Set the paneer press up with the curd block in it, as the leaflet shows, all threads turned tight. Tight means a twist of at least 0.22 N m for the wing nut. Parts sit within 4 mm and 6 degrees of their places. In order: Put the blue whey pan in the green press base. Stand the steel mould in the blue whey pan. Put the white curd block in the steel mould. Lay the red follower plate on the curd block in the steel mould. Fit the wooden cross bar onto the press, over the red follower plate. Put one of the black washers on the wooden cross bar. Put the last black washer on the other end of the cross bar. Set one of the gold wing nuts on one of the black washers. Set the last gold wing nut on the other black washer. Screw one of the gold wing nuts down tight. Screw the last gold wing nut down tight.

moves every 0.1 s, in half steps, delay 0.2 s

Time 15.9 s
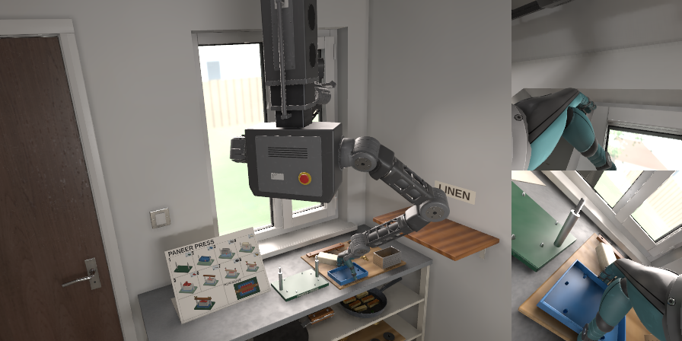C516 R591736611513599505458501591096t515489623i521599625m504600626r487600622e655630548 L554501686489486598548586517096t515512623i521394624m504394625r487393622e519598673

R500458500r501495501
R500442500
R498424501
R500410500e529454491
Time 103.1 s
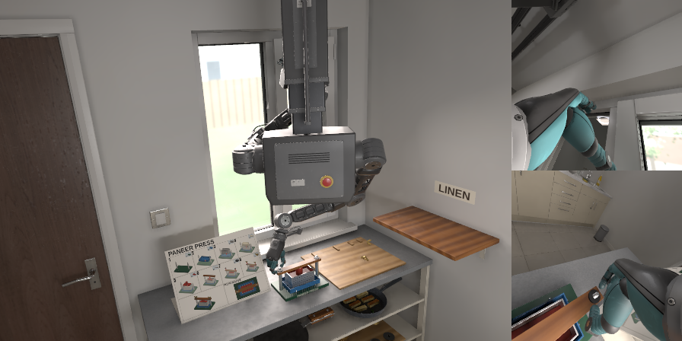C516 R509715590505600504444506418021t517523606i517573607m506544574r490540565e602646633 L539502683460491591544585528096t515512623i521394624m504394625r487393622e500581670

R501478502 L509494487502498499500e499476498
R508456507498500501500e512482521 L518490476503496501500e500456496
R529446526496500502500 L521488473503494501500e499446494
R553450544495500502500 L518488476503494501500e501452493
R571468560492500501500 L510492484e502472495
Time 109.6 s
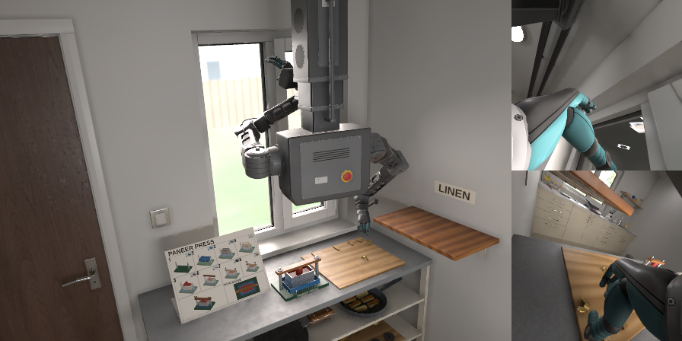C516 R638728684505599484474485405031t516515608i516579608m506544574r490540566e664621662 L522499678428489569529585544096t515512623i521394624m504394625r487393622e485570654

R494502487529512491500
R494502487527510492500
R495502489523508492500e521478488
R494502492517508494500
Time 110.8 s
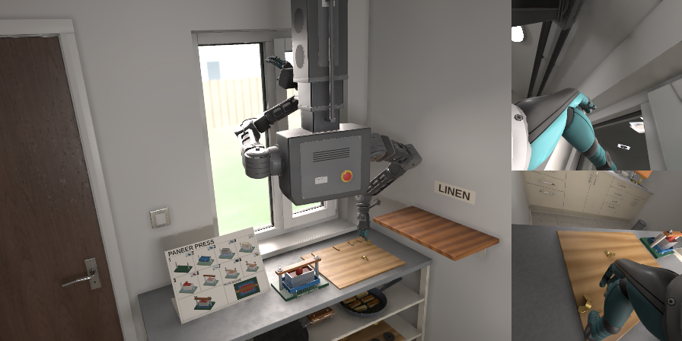C516 R638731682516597516463521410031t516515608i516579608m506544574r490540566e676613655 L522499678428489569529585544096t515512623i521394624m504394625r487393622e485570654

R512530503
R505520502
R500514500
R500510500
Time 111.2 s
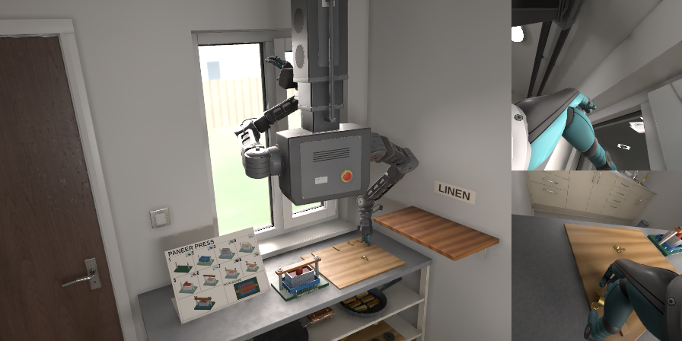C516 R641739683516597516464521409031t516515608i516579608m506544574r490540566e673617655 L522499678428489569529585544096t515512623i521394624m504394625r487393622e485570654

R500506500
hold
R500504500
Ri500501501
Rt501504499i501495501
Rt501512499i501488501
Ri501488500
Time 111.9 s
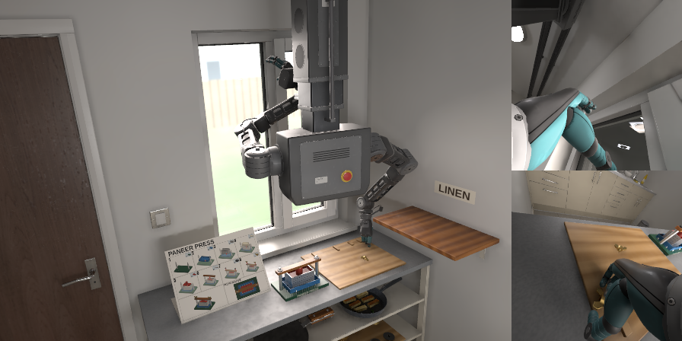C516 R641740683516597516464521409031t516515608i516578607m506544574r490540566e672619656 L522499678428489569529585544096t515512623i521394624m504394625r487393622e485570654

Rt501511499
Rt500500499i501498499
Rt500501498i501496498m500500498r500500498
Ri501495498m500500497r500500497
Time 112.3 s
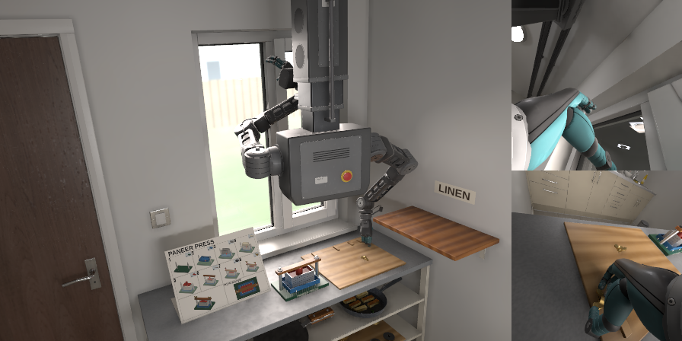C516 R641740682516597516464521409022t517521608i517572608m506544574r490540566e672619656 L522499678428489569529585544096t515512623i521394624m504394625r487393622e485570654

Rt500505499i501495499m500500497
Ri501494499m500500497r500500497
hold
Rt500506498i501493498m500500497r500500497
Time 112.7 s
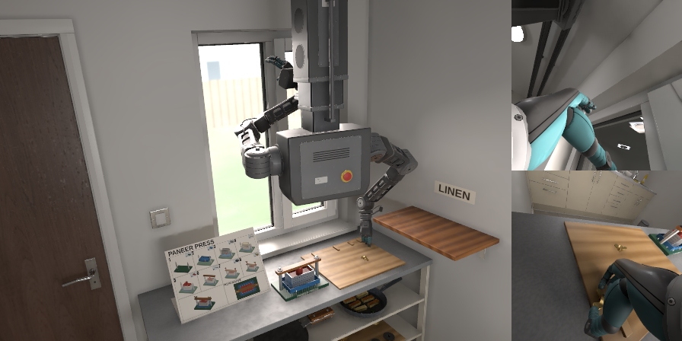C516 R641741682516597516464521409022t517520607i517572607m507544571r490540563e672619656 L522499678428489569529585544096t515512623i521394624m504394625r487393622e485570654

R501496502t500507498i501492498m500500497r500500497
R501490502
R500484500t500508498i501490497m500500497r500501498
R500480500
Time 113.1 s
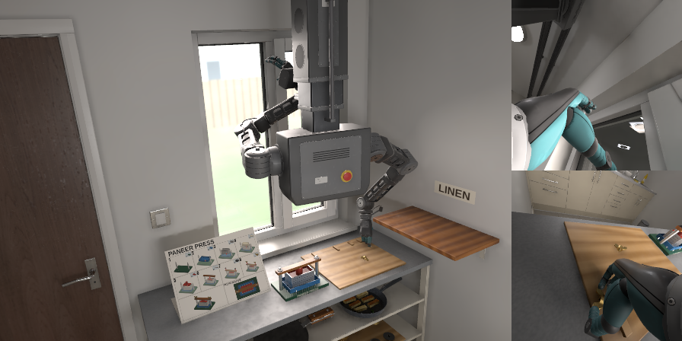C516 R641740683516597516464521409022t517521606i517572608m507544568r490540560e672619656 L522499678428489569529585544096t515512623i521394624m504394625r487393622e485570654

R500478500i501490496m500500497r500501498
R500476500
R500484500
Rm500501499r500501499
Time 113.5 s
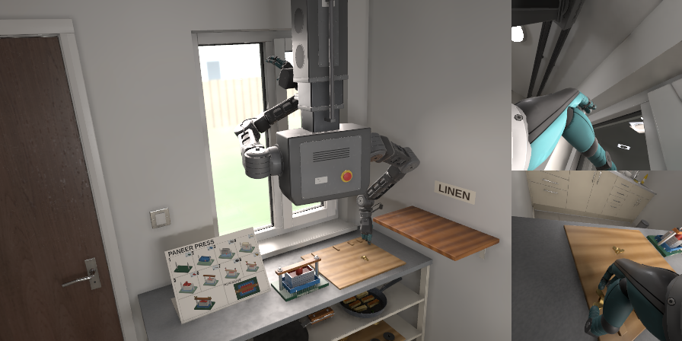C516 R641736683516597517464521409022t517521606i517572608m507544565r490541558e674616655 L522499678428489569529585544096t515512623i521394624m504394625r487393622e485570654

hold
hold
R493480494497502499500
R483460486493504494500
R463460473486508489500
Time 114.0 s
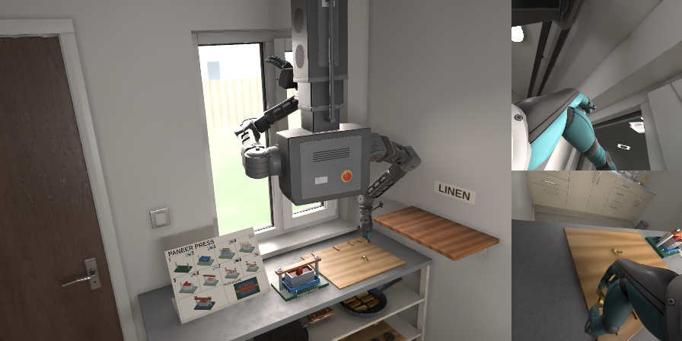C516 R641734683516597517464521409022t517521606i517572608m507545563r490542556e675615654 L522499678428489569529585544096t515512623i521394624m504394625r487393622e485570654

R444472460479514483500e479504525
R434480451475516479500
R432480452474516477500
R433480449472516478500
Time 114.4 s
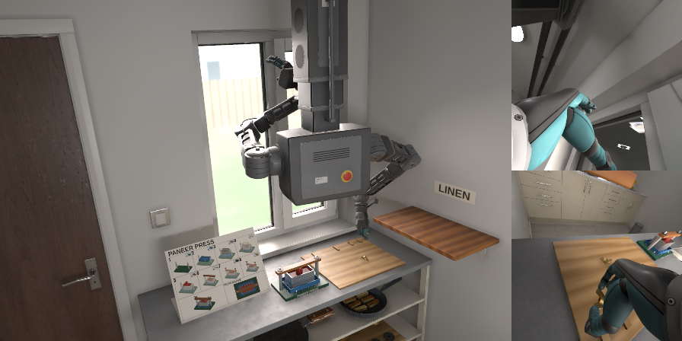C516 R636728678522597508461517409022t517521606i517572608m507545563r490542556e674613656 L522499678428489569529585544096t515512623i521394624m504394625r487393622e485570654

R433480449475516479500
R433482449475516479500
R435482448475518479500
R433482449475518479500e451524522
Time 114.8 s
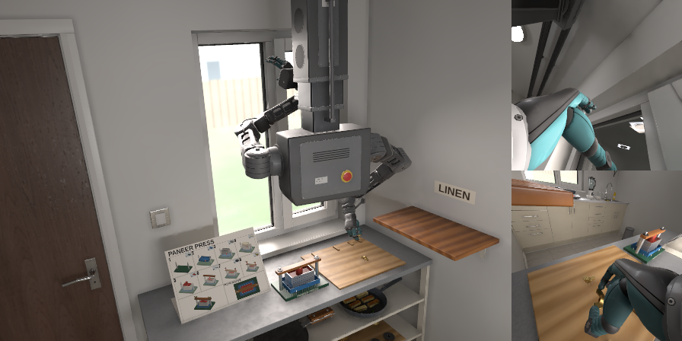C516 R622723666538591486452507412022t517521606i517572608m507545563r490542556e666619662 L522499678428489569529585544096t515512623i521394624m504394625r487393622e485570654

R435482448472516478500e449526519
R434482451472516478500e450530512
R435482448475516479500e454532506
R436482450475516479500e456530505
